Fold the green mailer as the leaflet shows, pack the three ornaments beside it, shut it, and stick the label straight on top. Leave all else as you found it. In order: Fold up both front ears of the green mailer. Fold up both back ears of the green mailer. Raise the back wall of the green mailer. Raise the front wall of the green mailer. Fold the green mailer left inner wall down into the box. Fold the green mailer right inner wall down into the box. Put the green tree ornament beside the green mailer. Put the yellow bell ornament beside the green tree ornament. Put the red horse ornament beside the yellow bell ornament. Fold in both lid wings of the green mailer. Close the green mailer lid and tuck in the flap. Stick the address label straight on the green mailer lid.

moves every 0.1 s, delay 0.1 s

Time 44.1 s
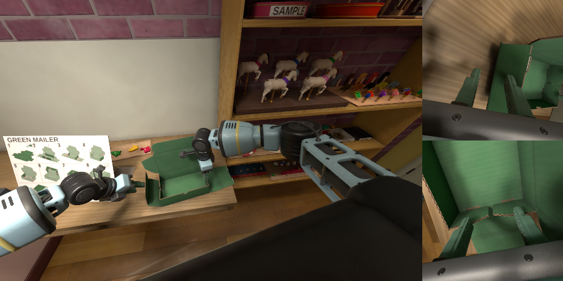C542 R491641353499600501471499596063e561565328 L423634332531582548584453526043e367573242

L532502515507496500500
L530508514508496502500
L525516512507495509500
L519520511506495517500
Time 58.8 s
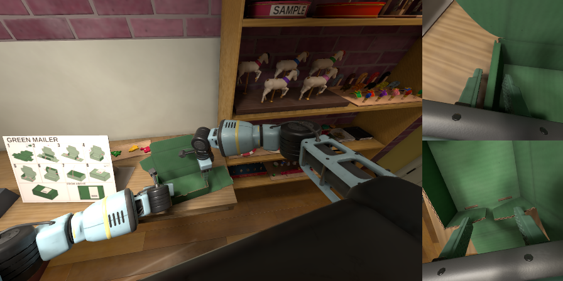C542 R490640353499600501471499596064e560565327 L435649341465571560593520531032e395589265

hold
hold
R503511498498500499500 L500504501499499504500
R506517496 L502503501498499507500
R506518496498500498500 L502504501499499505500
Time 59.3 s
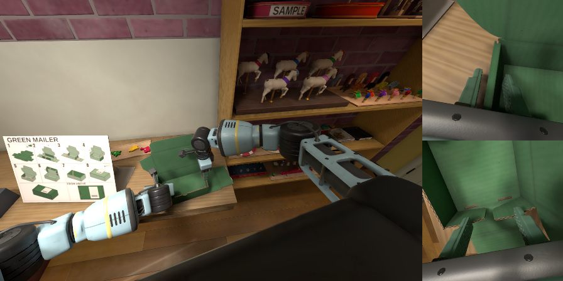C542 R490641354499600501471499596063e560565327 L435649342463571560592522532032e396589266

hold
hold
R505518497
R505518497498500499490 L501502501
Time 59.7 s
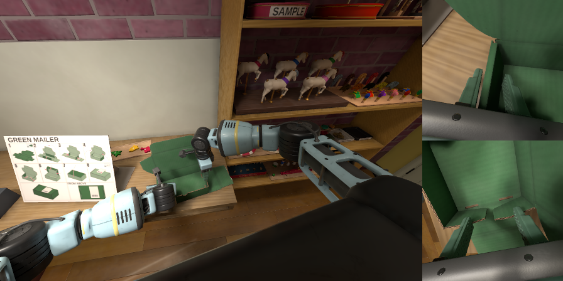C542 R490641354499600500471499596063e560565328 L436650342459569559591527532032e398589268

R505518496
R506518495 L501501501
hold
R506516495498500498500
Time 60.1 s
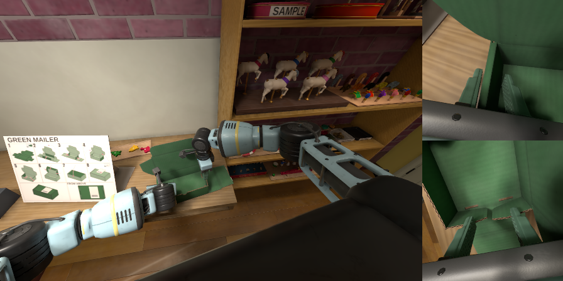C542 R490642353498600501471499596054e560566327 L436650342459570559591527532032e398589267

hold
hold
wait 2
L500501500500500500468
hold
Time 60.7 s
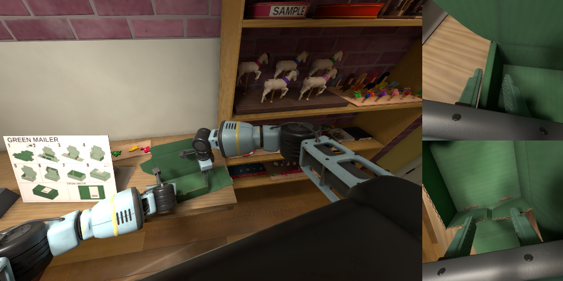C542 R490642353498600501471498596054e561566327 L436650342459570559591526532032e398589267

hold
hold
L502504501
L501504501500499501500
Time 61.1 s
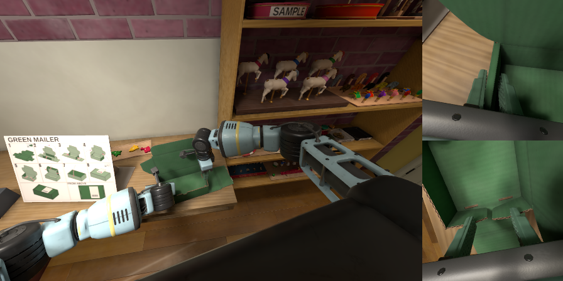C542 R491642354499600502471498596053e561566328 L436649342462571560592523531018e397589267

L501503501501499500500
L501503501501498501500
L500503501501498501500
L500503501501498501500
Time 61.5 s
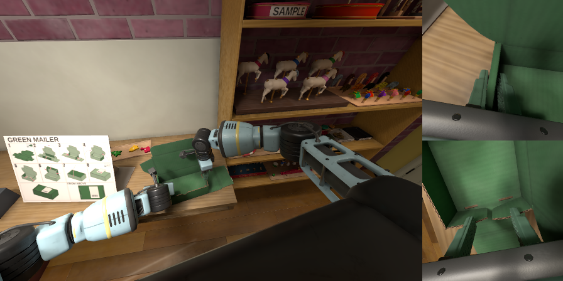C542 R491642353499600502470498596053e561566327 L436649342466572561593517531015e395589265

L499503500501498501500
L498504500501498501500e502499501
L498504500500498502500
hold
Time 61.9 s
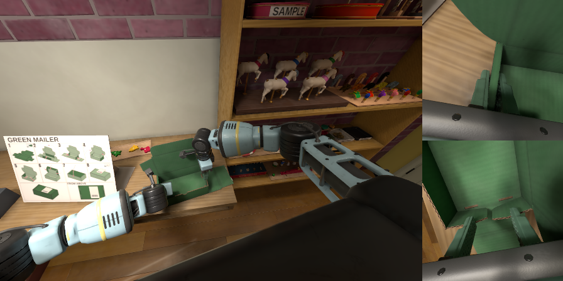C542 R490642354499600501470498595053e561566328 L436649342472572563595510531011e393589264

hold
hold
L496509500
L494513500498498508500
L493515500497497511500
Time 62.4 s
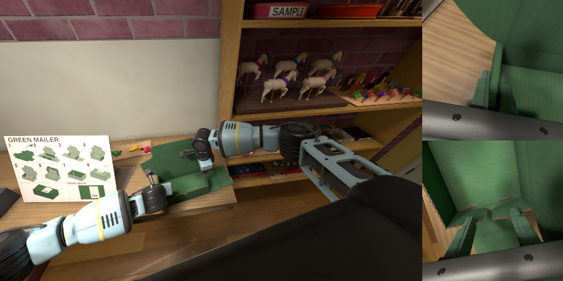C542 R490642354499600502470498595053e560566328 L436650342473572563595508531011e392589263

L492518500497497513500
L491519500496497515500
L490520499495496516500
L489521499495495517500
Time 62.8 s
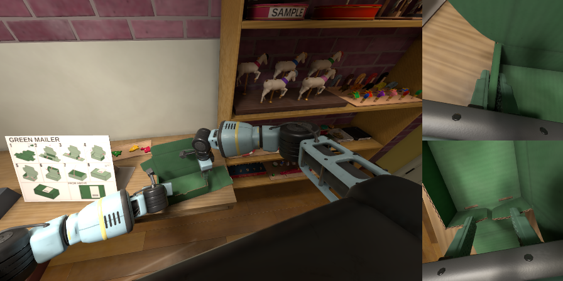C541 R490642355498600502470498595053e560566328 L436650343470572563595513529013e393589265

L489521499494496517500
L489521499
L489521499496495512500
L489521499496495511500
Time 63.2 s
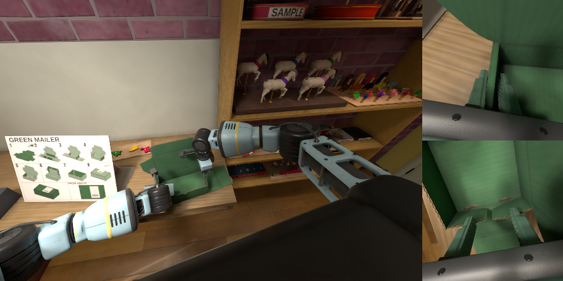C541 R490642354498600502470498595053e560566328 L435650343465570562593522528017e395589267

hold
L490521499496495510507
L490522498497495507500
L490523498499495501507
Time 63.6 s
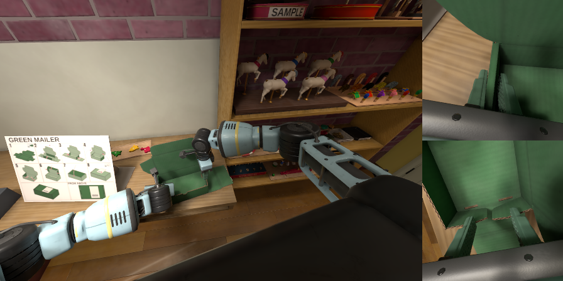C541 R490642354498600502470498595053e560566328 L435650343463570561593524529019e396589267

L490523498501496497500
L490523498501497496500
hold
L490521498500500501507
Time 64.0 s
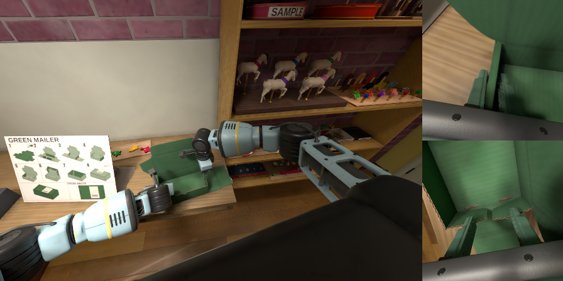C541 R490642354498600502470498595053e560566328 L435650342466571561593517532018e395590265

hold
hold
L490519498501500503507
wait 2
L488528498e502506496
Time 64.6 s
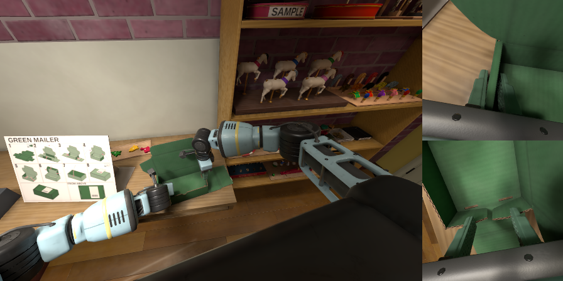C542 R490642354498600502470498595053e560566328 L435651342466572560593516533017e395590265

L487533498
R499502502500500500500 L499502502500500500500
R498502502
hold
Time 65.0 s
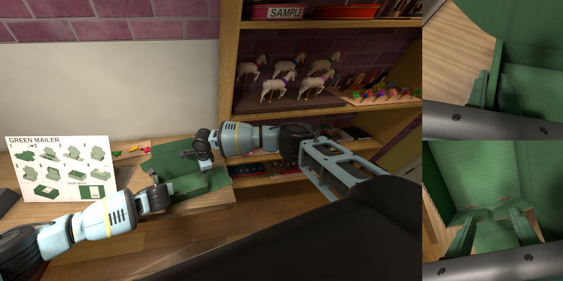C541 R490642354498600502470498595052e560566328 L435651342467574559593515533017e394589265

L498501502
L498501502502500502507
hold
R500505500 L498505500
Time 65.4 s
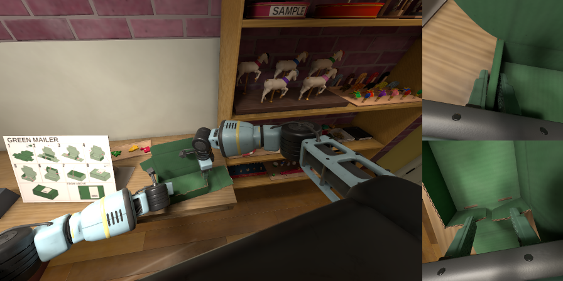C542 R490641354498600502470497595052e561565327 L436650342468573560594514532016e394589264

R502511498498500499500 L496512499501500503500
R503517496497501498500 L492518499501501504500
R504517495 L491518498502501505500
R504516494497500498500 L491518498
